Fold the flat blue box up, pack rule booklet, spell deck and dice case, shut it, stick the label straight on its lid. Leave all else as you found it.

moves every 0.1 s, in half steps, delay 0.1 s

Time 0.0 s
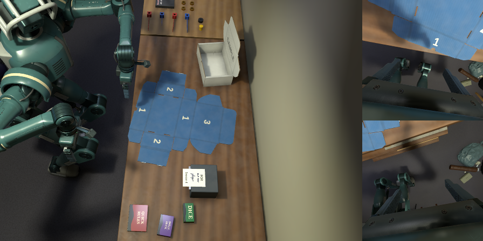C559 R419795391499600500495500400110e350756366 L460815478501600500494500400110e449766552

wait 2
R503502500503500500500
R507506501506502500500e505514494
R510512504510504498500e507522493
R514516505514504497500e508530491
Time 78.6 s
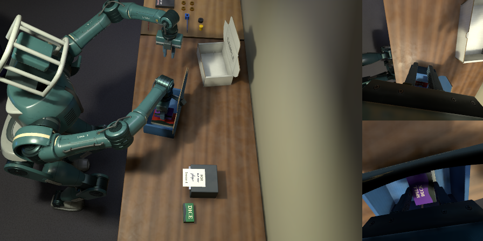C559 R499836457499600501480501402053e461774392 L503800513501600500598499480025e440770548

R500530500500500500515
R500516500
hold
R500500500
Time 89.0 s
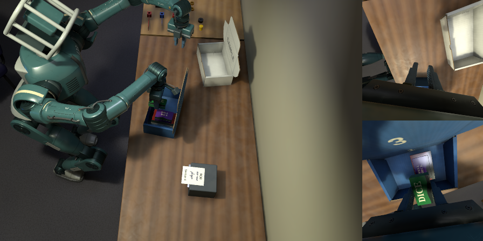C559 R492821460500600500481500402041e441764404 L515800531501600499592499460025e461770578

R539540480
R526546487
R511538494
R504528499
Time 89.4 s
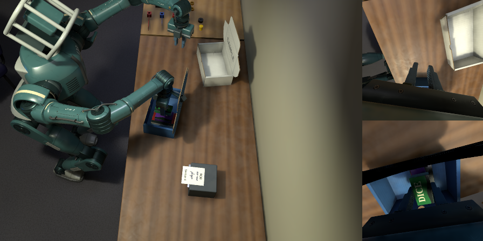C559 R499829457499600500481500402041e444770405 L515800531501600499592499460025e461770578

R500528500
R500534500
R500534500
R500528500502498500515
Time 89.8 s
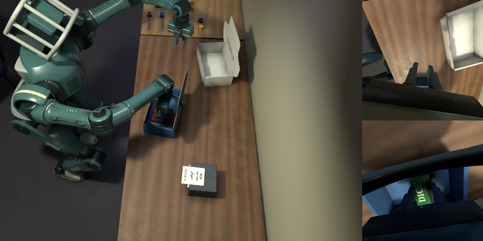C559 R499836457500600500481500402041e445773405 L515800531501600499592499460025e461770578

R500514500
R500504500500500500500
R500500500
hold
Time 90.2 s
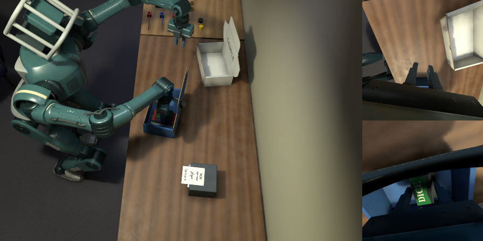C559 R499839457500600501481501402056e445775404 L515800531501600499592499460025e461770578

hold
R492450500500500500472 L487488454500494500503e504478477
R485402497500504502500 L476474409500486500500e511462451
R482394481507520505500 L470464388500482500500e515462434
R481420467514536509500 L476470391500482500500e516470425
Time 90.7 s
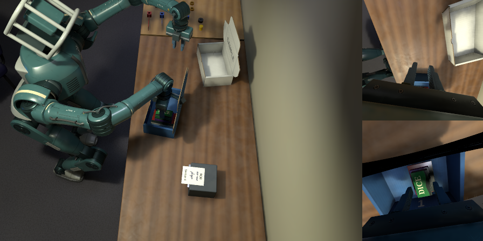C559 R498829456499600501480500402047e443770404 L513798521501600500593499464028e462766573

R483444454519550513500 L497476393500484500500e517476411
R486454448519556513500 L521478398500484500500
R488468449519552513500 L548490425498488500500
R491476457516546511500e473496458 L569502456500492500500
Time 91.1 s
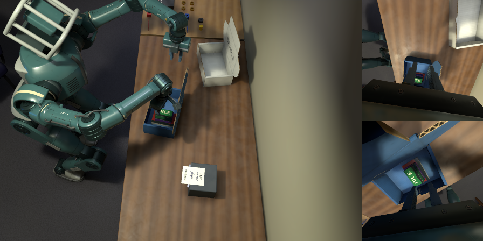C559 R494815447494599513449508414028e437766395 L512792499501600500597499477028e466760554

R492478459515544511500e472494463 L571506476500496500500
R490472451516548511500 L542504487
R489470443521556512500
R488466441521560514500
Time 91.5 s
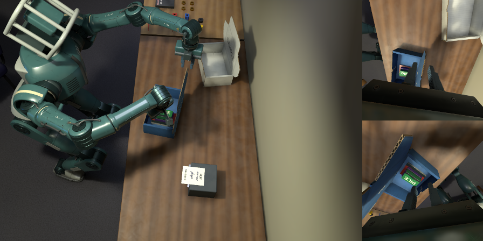C559 R492809438493596527422512439028e431765385 L523792491500600499598500480028e467762535

R490468441521560514500
R494468440521558514500
R500468439521558514500
R519472443521560514500e471500477
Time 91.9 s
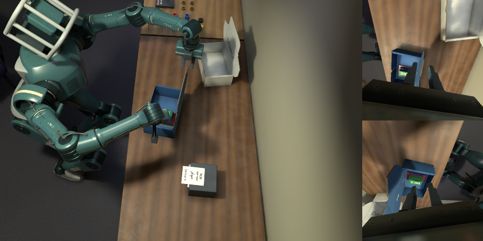C559 R490802425499590544402509480028e421767375 L524792492501600500598499480028e467762536

R541478451519556513500
R569488468512534508500
R591500484505514503500
R571506496 L502502500
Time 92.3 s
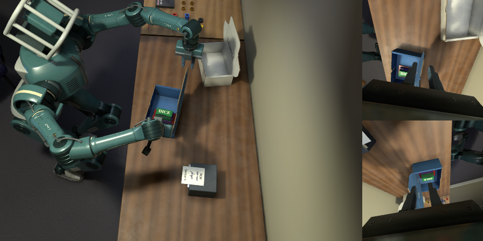C559 R499797414510584554402500518028e421767374 L524792492501600500598499480028e467762536

R533504500
R506500499
hold
hold
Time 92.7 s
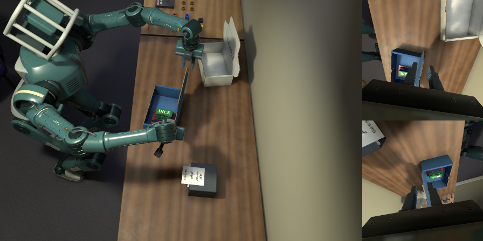C559 R508798414510584554402500519028e429768381 L524792491501600500598499480028e467762535

hold
R502516512 L500512500
R507534523 L502526500
R507544527500500502500 L504534501
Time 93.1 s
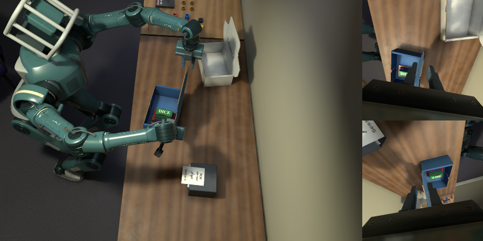C559 R508799415510584554402500519028e429768381 L524793491501600499598499480028e467763536

R507540525 L502532502
R505534524 L500532500
R504528520500500500472 L500530500500500500472
R502516510 L502520500
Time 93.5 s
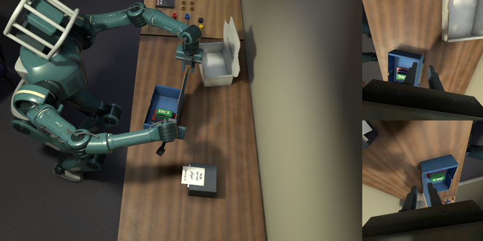C559 R509807420510584554402499519028e430772381 L524800492501600500598499480028e469766539

R501506504
hold
hold
hold
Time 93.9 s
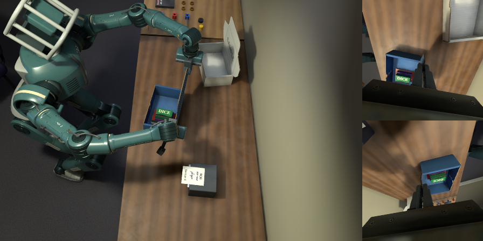C559 R510810422510584554402499519003e430773381 L525803491501600500598499480003e469767540

hold
hold
R492500502500522498500e473484475 L492500502500478498500
R483500505500542498500 L484500501500458498500
R475500509502550498500 L480500500500448498500
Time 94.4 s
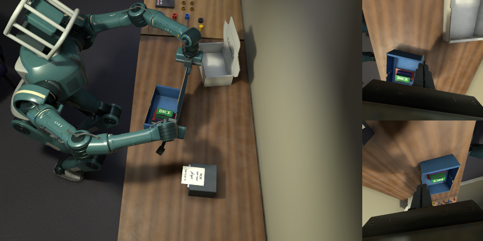C559 R509810422513584553403499525002e428771379 L524803492501600499599499486002e469766541

R478500511502552498500 L482500500500448498500
R480500512502552498500 L481500498498448498500
R480500514502552498500 L481500496498448500500
R483500516502552498500 L482500493498446500500
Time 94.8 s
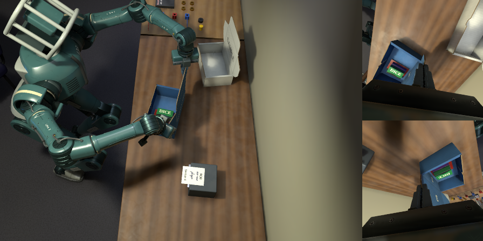C559 R505810424533583544419501559002e416767371 L520803492503600499597497523002e469765546

R485500517502552498500e474456505 L482500493498446500500
R485500519502550498500e481450516 L482500491498448498500
R485500519502550498500e488450523 L482500491498448498500
R488502521502552498500e498462523 L484500489498448498500
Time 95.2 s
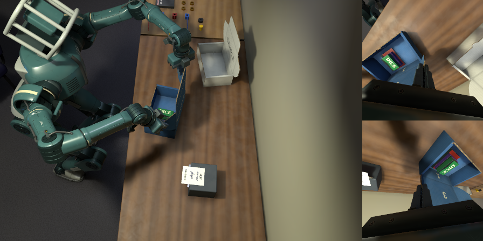C559 R501810427549582529447502585002e410758371 L516803490505600499581497558002e468764549

R490502522501552496500e508466529 L484502489497448496500
R492504522503552495500e515470534 L485502487495448497500
R494504522503552495500e525478536 L487502486495448497500
R496504521503552495500e531478541 L489502486495448497500
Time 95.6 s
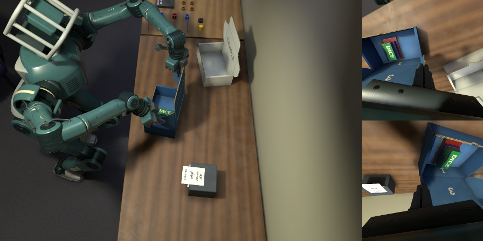C559 R499810432559580509482502598002e411750377 L513803488508600498554497584002e467762550

R496506521503550493500 L489504486493450495500
R492508522503546485500 L483506487489454488500e489482518
R487514519501540475500 L478510490487460478500e484478534
R484516511498524472500 L475512497491476473500e484484542
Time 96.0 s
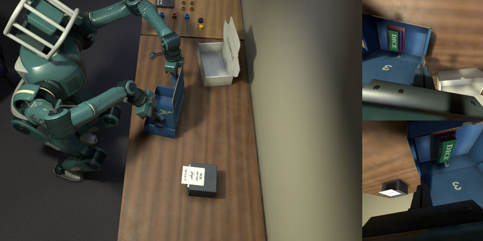C559 R498812436564576488518500598002e417745387 L510804485514599497520500598002e466759552

R485518505497510472500 L478514502492492471500
R486520503495502473500 L480516504493498473500
R486522503495502473500 L480518504493498473500
R486522503495502473500e526512517 L480518504495500473500
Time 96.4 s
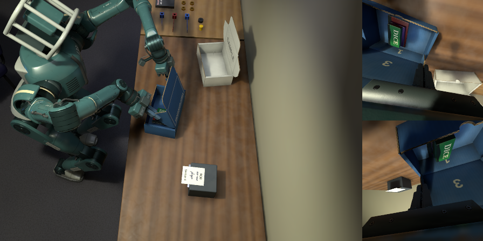C559 R494815438577560480528497596002e421744391 L506807485535593493510504599002e463757560

R488522500495502473500e529516521 L480518502494500471500
R490524502495502473500e537524523 L482520502494500471500
R490524502495502473500e542528526 L484522503495500473500
R492524502495500473500e543532530 L486522503493500473500
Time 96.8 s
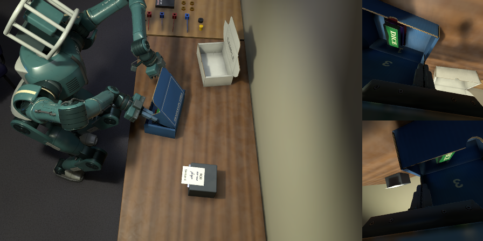C559 R492819438588541477527494596002e427748395 L502812485555583490511505599002e461756565

R492524502495500473500 L486522503493500473500
R494526501495502473500 L488524500495500473500
R496524501495502474500 L490522500495502473500
R498516500496500482500 L494514499495502483500e503504495
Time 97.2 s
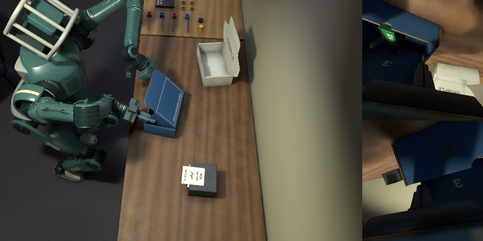C559 R490824439595521476526492596002e436756401 L499817486571569486512507599002e461757565

hold
hold
hold
hold
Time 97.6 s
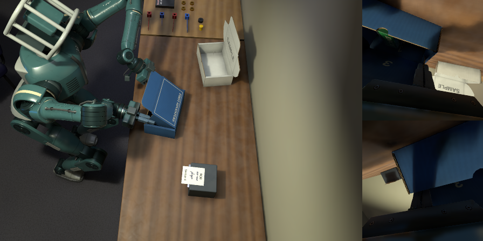C559 R490826439596513476525491596002e439760404 L498818486576563485513508599002e461757564

hold
L498498498
L498496498
hold
L500498498
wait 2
L498500498500502500510
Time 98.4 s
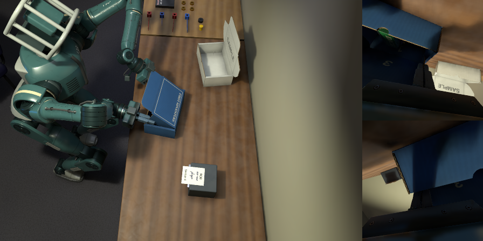C559 R490826439596513476525491596002e439760404 L498818486576563485513508599002e461757564

hold
hold
L500498500498500500500
L486480511501506504500
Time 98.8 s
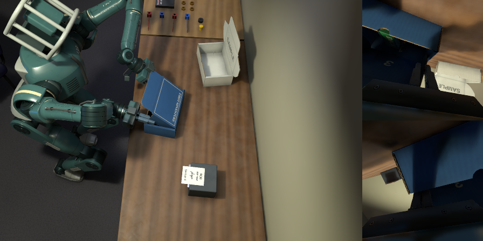C559 R490826439596513476525491596002e439760404 L498818486576563485513508599012e461757564

L457448529507516507500
L449426543514530511507
L468424545522544516500
L491430528527556521518
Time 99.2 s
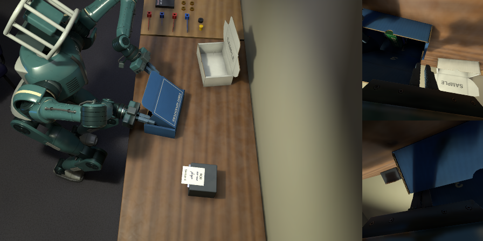C559 R490826439596513476525491596002e439760404 L490807492569569478528502596016e454753575

L504434501529560523500
L510440478529560523512
L509450465529560523500
L512468457529560523511
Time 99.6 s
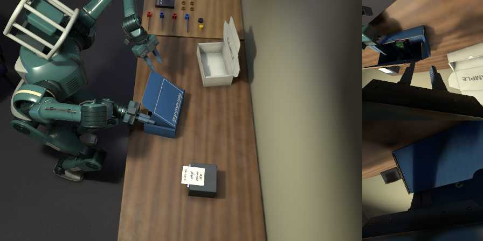C559 R490826439596513476525491596002e439760404 L491793492545584470566492575040e449753583

L514488446527560521500e541492418
L516506438527560521509
L517514433529560521500
L519516431529558521509
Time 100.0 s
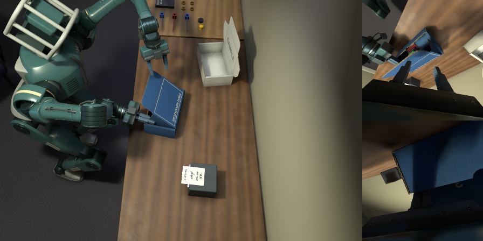C559 R490826439596513476525492596002e439760404 L494791480517595475592493537058e457752566

L519516433527558521500
L519514439524554520509
L516512448522548518500
L515510454519542515510
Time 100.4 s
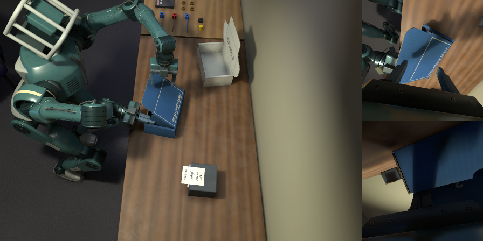C559 R490826439596513476525492596002e439760404 L497794466494600492600506497075e464756538

L508516468514530509500
L497522486507514503513
L494526501
L493530504498498500514
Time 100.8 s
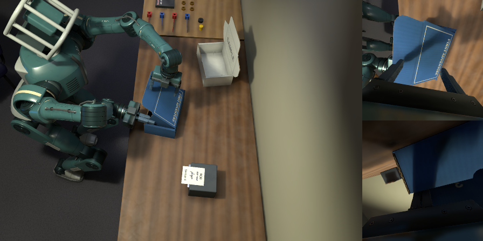C559 R490826439596513476525492596002e439760404 L497798461487599503597513480097e463761519

L488536502
L480542504500500500500
L486550503500500502500
L500558500501500506500
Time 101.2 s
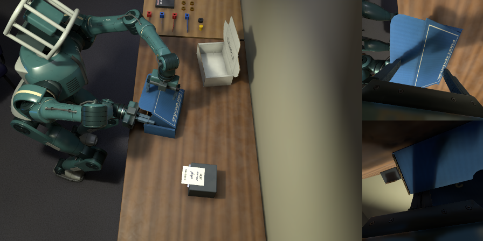C559 R489826439596512476525491597002e440761404 L495806461487599502597513480108e466763525

L516558497502500510500
L526556497504500509494
L526542497504500507500
L518524498501500504500
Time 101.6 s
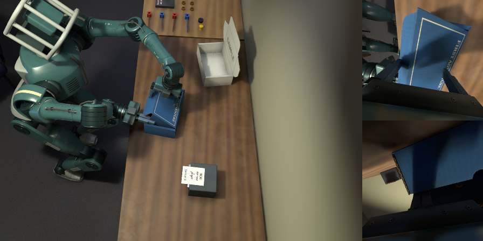C559 R490826439596512476525491596002e439761404 L498816461479598504596522481102e467770521

L510514498
L510510498500500498500
L510508498500500498500
hold
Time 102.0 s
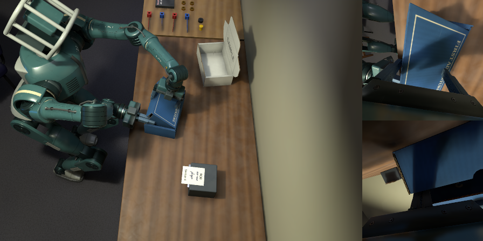C559 R490826439596513476526492596002e439761404 L499818460476597505595525480103e467773518

hold
R498500500500500500514
hold
hold
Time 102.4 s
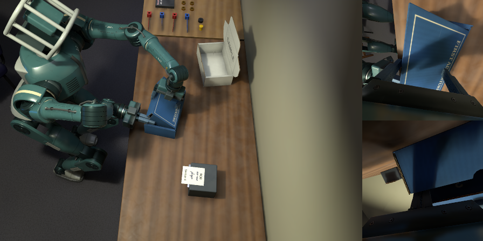C559 R490826439596513475526492596006e439760404 L499818460476597505595524480103e467773517

L504508499
hold
R485498507
R462494514e504496511
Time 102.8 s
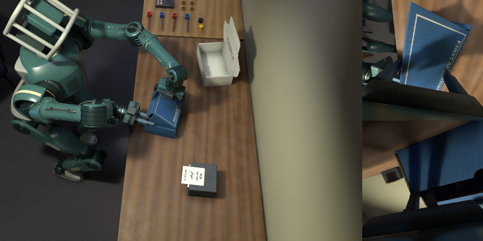C559 R489826439596513475526492596016e439761404 L499818460476597505595524480103e467773517

R445492519e507496517
R440490518502500500503e507500517 L504508499500498498493
R462492493488496511500e487476496 L506510499499500496500
R498488458466490525500e449434467 L510514498499502494495
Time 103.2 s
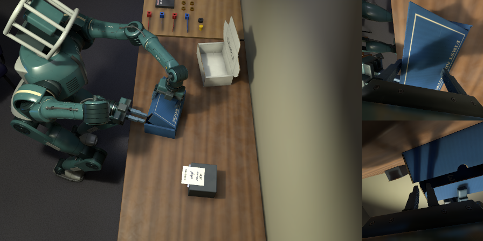C559 R478824442596513476525492597019e441760407 L500818460477597504595523480097e467773518

R519488431452486534500e420416445 L512518498498502490500
R524488424450486536503e409436420 L506520499497500486500
R525486420451486538500e400476385 L502522500496500482500
R526484413449484539500e393510370 L498522500496500482500
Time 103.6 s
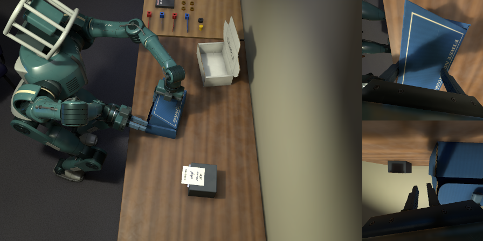C559 R482821428593528478513530595022e426747396 L501820460486599503597514479094e468772521

R528486407448482535500e395532382 L498522500496500482500
R532486402447482533500e406542405 L498522500495500483504
R536492405444478527500e424554423 L496522501495500483500
R541500417444472517500e445562440 L496522503496500482500e499486525
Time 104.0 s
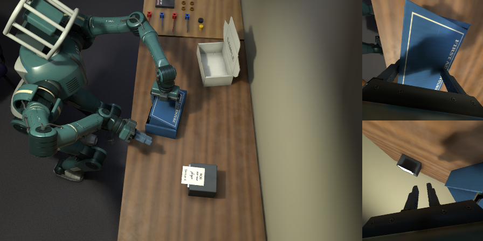C559 R488818408587542476490563577022e405752372 L500823460501600499598499479098e469769528

R544510426444468507500e460564451 L496518501498500488500e499488515
R546512432444464503500e467564460
R546514442449464502500e467590458
R539512449455468501500e465616458 L498508500
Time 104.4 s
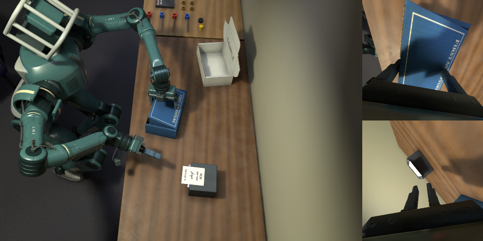C559 R498819393590539482471587541022e395765361 L500825460509600498597490479099e469766532

R533512453461474500500e469606469
R529510474473480497500e482584483
R522510496485488495500e496574493
R513510495493496495500e495574497 Le502506498
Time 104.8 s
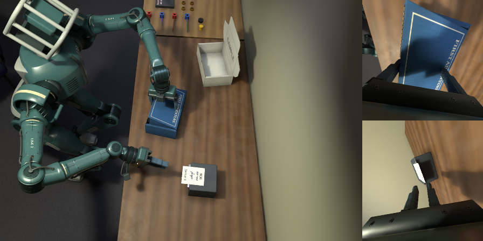C559 R505822385593534489467593514022e390786354 L500825460509600498597490479099e469766532

R510506490495500495500e492570500
R511506496495498495500e499566504
R514506499495496495500e500570508
R511508492497498495500e496570511
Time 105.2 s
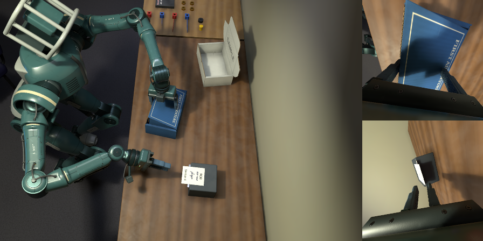C559 R507823384595531490470595509022e389800354 L500825460510600498597490479099e469766532

R511508492497498495500e494570513
R514508497497498495500e502568518
R513508493497498495500e500566520
R510510488495500495500e498560521
